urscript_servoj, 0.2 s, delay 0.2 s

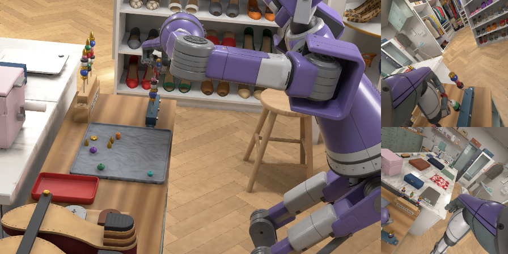R joints 150 58 -68 87 -96 103 -152, 517 -324 420, 0 0 -100, 100 0 0, 96, tips 15 -12 123, 21 106 124, 4 106 125, -13 107 122. L joints 129 15 -95 103 61 -57 55, 508 -136 141, 8 -7 -99, -72 69 -10, 2, tips 17 -34 106, 18 -58 108, 7 -44 67, -10 -42 59. Torso joints 346. Base. Camera 343 1640 879, 2 -89 -46, -99 -7 9
servoj([2.6139, 1.0155, -1.1922, 1.5267, -1.6703, 1.8047, -2.6588]) # right
rq_move(0) # right
set_thumb([0.015, -0.012, 0.123]) # right
set_index([0.021, 0.106, 0.124]) # right
set_middle([0.004, 0.106, 0.125]) # right
set_ring([-0.013, 0.107, 0.122]) # right
servoj([2.2504, 0.2618, -1.6540, 1.7987, 1.0733, -0.9974, 0.9672]) # left
rq_move(249) # left
set_thumb([0.017, -0.034, 0.106]) # left
set_index([0.018, -0.058, 0.108]) # left
set_middle([0.007, -0.044, 0.067]) # left
set_ring([-0.010, -0.042, 0.059]) # left
set_torso([0.346])
set_base([0.000, 0.000, 0.0000])

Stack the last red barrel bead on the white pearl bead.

servoj([2.2580, 0.2630, -1.6466, 1.7969, 1.0865, -1.0021, 0.9596]) # left
rq_move(251) # left
set_middle([0.007, -0.044, 0.068]) # left
set_ring([-0.010, -0.042, 0.060]) # left
